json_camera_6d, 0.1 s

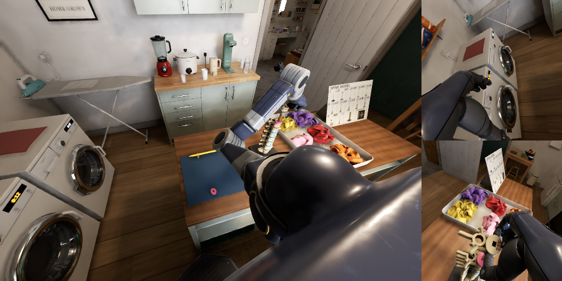R 345 -148 663, -10 44 89, 95 -23 22, 21, tips 17 22 106, 17 70 107, 6 45 62, -10 43 56, -22 42 51. L -564 153 219, 0 71 70, 64 54 -55, 96, tips 15 12 123, 21 -106 124, 4 -106 125, -13 -107 122, -28 -104 102. Base. Head -40 45. Camera 1536, 0 -71 -70
{"right": {"position": [0.345, -0.148, 0.663], "rotation": [-0.305, -0.866, 0.397, 0.947, -0.230, 0.224], "gripper": 0.021, "thumb": [0.017, 0.022, 0.106], "index": [0.017, 0.070, 0.107], "middle": [0.006, 0.045, 0.062], "ring": [-0.010, 0.043, 0.056], "little": [-0.022, 0.042, 0.051]}, "left": {"position": [-0.564, 0.153, 0.219], "rotation": [0.765, -0.454, 0.458, 0.644, 0.536, -0.545], "gripper": 0.096, "thumb": [0.015, 0.012, 0.123], "index": [0.021, -0.106, 0.124], "middle": [0.004, -0.106, 0.125], "ring": [-0.013, -0.107, 0.122], "little": [-0.028, -0.104, 0.102]}, "base": [0.000, 0.000, 0.000], "head": [-0.700, 0.779]}

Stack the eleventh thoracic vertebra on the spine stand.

{"right": {"position": [0.341, -0.144, 0.669], "rotation": [-0.304, -0.866, 0.396, 0.947, -0.229, 0.226], "gripper": 0.005, "thumb": [0.018, 0.030, 0.104], "index": [0.018, 0.063, 0.105], "middle": [0.006, 0.045, 0.062], "ring": [-0.010, 0.043, 0.056], "little": [-0.021, 0.041, 0.052]}, "left": {"position": [-0.564, 0.153, 0.218], "rotation": [0.765, -0.454, 0.458, 0.644, 0.537, -0.544], "gripper": 0.096, "thumb": [0.015, 0.012, 0.123], "index": [0.021, -0.106, 0.124], "middle": [0.004, -0.106, 0.125], "ring": [-0.013, -0.107, 0.122], "little": [-0.028, -0.104, 0.102]}, "base": [0.000, 0.000, 0.000], "head": [-0.699, 0.779]}
